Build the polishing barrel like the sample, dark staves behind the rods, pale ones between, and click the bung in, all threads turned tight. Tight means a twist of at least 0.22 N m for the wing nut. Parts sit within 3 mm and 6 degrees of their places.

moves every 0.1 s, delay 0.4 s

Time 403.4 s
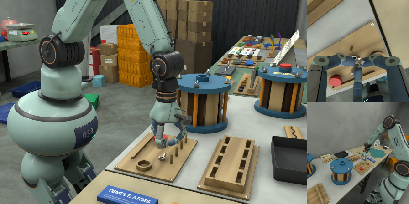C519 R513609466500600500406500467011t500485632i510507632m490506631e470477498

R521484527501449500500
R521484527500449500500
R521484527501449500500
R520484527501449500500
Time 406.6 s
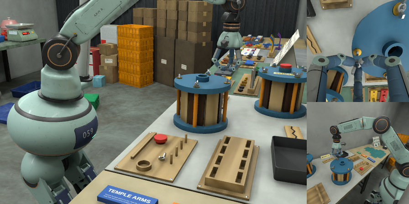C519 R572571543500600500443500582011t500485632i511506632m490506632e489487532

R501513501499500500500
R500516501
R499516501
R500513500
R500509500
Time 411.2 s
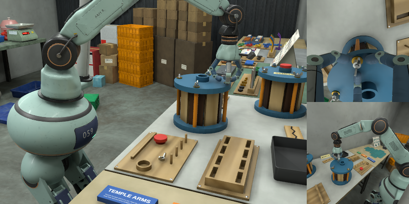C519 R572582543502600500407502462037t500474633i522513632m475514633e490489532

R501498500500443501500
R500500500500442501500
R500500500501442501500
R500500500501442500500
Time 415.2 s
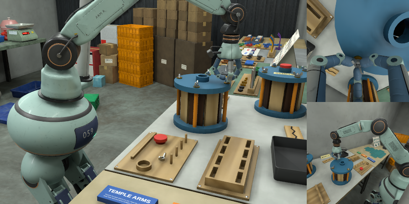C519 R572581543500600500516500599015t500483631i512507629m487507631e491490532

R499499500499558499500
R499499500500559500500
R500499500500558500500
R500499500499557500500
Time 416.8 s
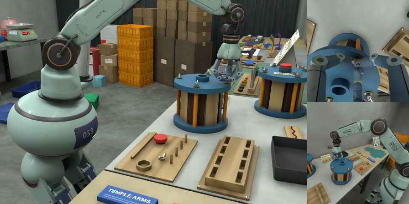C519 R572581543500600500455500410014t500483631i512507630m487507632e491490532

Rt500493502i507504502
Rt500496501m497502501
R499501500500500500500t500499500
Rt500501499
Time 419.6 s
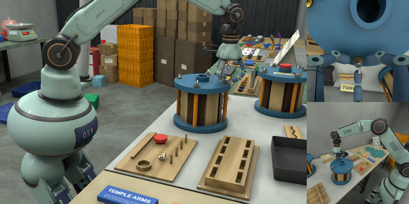C519 R572581543500600500559500581036t500474632i523513632m478513633e491490532

R500500500501445500500t500505500i491495500m505497499
R500500500500443500500
R500500500500454500500i501500500
R501500500500476500500t500503500m504498500
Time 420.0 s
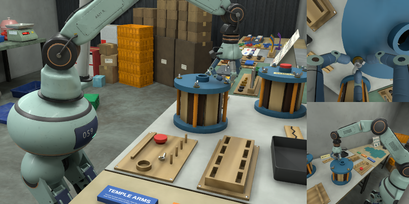C519 R572581543500600500470500595036t500474632i523513632m478513633e491490532

R500500500t500503500m504498500
Rt500503500
Rt500501500i499500499m499500500
Rt500501499i495497498m502498499
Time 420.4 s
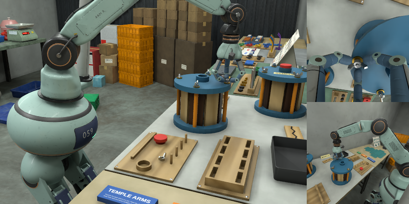C519 R572581543500600500415500553026t500479632i519511633m483510632e491490532

R500500500500511500500t500502500i497498500m501499500
R500500500500532500500i496498500
R500500500500549500500i496498501m500500501
R500500500500554500500t500499500i498500500m501500500
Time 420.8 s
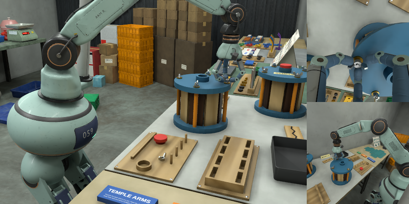C519 R572581543500600500414500551024t500482632i521512632m485509632e491490532

R501500500499555500500t500502498i494498497m505497497
R501501501499556500500t500506496i491496493m509495493
R501501501500555500500t500507496i489495493m510494493
R500500500500557500500t500506497i490496494m510494494
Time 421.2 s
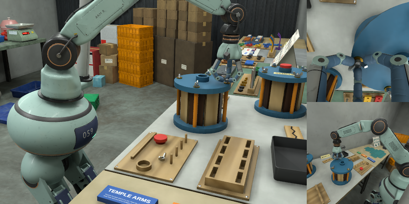C519 R572581543500600500450500587020t500483632i519509633m486508633e491490532

R500499500499556500500t500505498i492499497
R500500500499556500500
R500500500500556500500t500502499i496503500m506494496
R500500500500555500500t500501500i498504501m504495497
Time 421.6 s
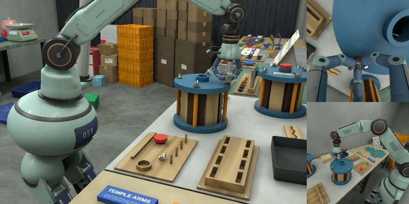C519 R572581543500600500520500598013t500487630i515506630m488507631e491490532

R500500500499556500500t500499500i499505501m503496497
R501500500499556500500i500505501m502497498
R501501500500556499500t500499500i500505501
R500501499500556499500t500499501i501505502m501498499
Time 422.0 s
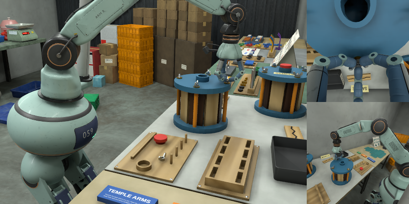C519 R572581543500600500586500551011t500487630i514504630m489508632e491490532

R500500499500556500500m501499499
R501500499500556500500
R501501499500555500500i499502500m501500500
R500501499499556500500
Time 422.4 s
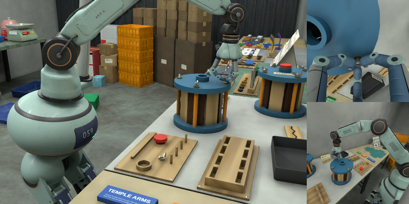C519 R572581543500600500592500461013t500486631i515506631m488506632e491490532

R500501499499555500500
R500501499500555500500i499503501
R500500499500556500500
R500500499500556500500
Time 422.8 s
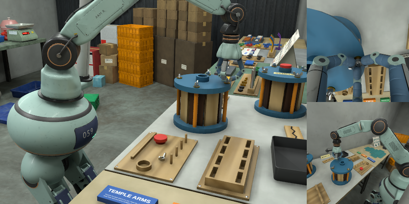C519 R572581543500600500533500406014t500485632i516506632m488506632e491490532

R500501499499555500500t500499500i500503500m500501500
R500501499499556500500t500495501i502504501m496503501
R499501499500546500500t500491501i505506501m492506501
R499500499500523500500t500491501i505506501m491506501
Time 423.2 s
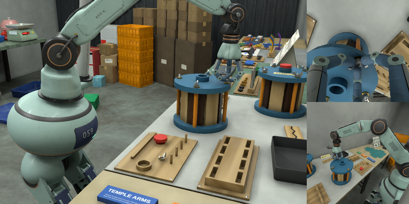C519 R572581543500600500462500408014t500485632i516506632m488506632e491490532

Rt500494500i504506500
Ri503505500
Ri501502500
R500500500500490500500i500500501
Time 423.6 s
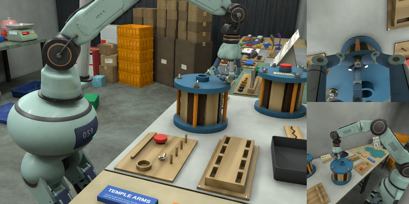C519 R572581543500600500407500464026t500479633i520509632m483509633e491490532

R500500500500467500500i500499500
R500501500500450500500
R500501500501444500500i500499500
R500501500501443500500
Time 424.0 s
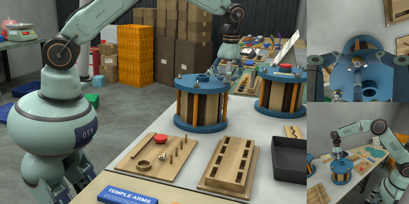C519 R572581543499600500407500464035t500475633i523514633m478512633e491490532

R500500500501443500500
R500500500500443500500
R500500500500443500500
R500500500500443500500
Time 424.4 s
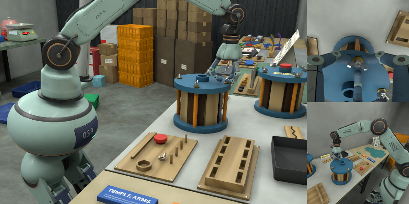C519 R572582543500600500445500417035t500474633i522513633m478512633e491490532

R500500500501444501500
R500500500501443501500
R500500500500444500500
R500500500500443500500
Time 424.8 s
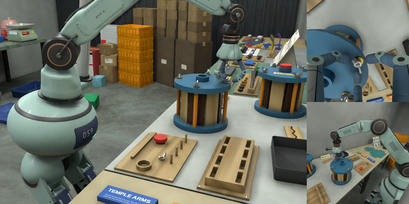C519 R572582543500600500537500407035t500474633i522513633m478512633e491490532

R500500500501443500500
R500500500501442501500
R500500500500443500500
R500500500500442500500
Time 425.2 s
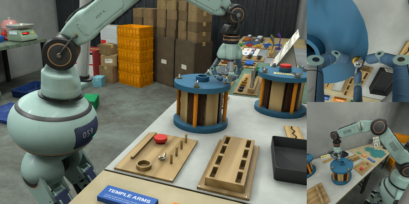C519 R572582543500600500590500456035t500474633i522513633m478512633e491490532

R500500500500443500500
R500500500500444500500
R500500500500443500500
R500500500500442501500
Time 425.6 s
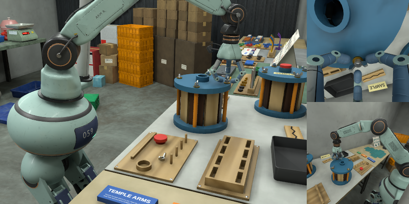C519 R572582543500600500592500538035t500474633i523513633m478512633e491490532

R500500500501443501500
R500500500501443500500
R500500500500444500500
R500500500500442500500t500505500i495497500m505497500
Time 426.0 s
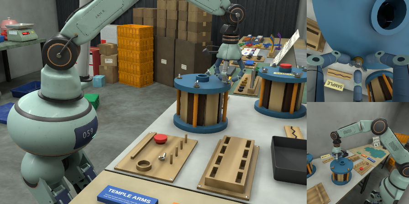C519 R572582543501600500532500595035t500474633i523513633m478512633e491490532

R500500500500442500500m501500500
R499500499500453500500i495498499
R499500499500476500500t500503500i495497500m500501499
R500500500500493500500t500503500i496498500
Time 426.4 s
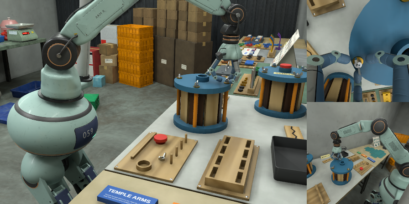C519 R572581543500600500450500587036t500474633i523513633m477512633e491490532

Rt500503500
Rt500499499i499499499m501500499
Rt500501498i496497497m505497498
R500500500500511500500t500504497i492495495m509495496
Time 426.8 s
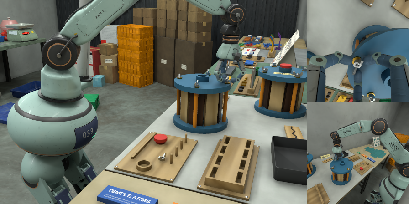C519 R572582543500600500408500540027t500480633i517510633m479512633e491490532

R500500500500533500500t500507496i489493492m511493494
R501500500500550500500t500506497
R501499500500556500500t500505498i492495495m507495496
R501499499500558500500i492495495m505495497
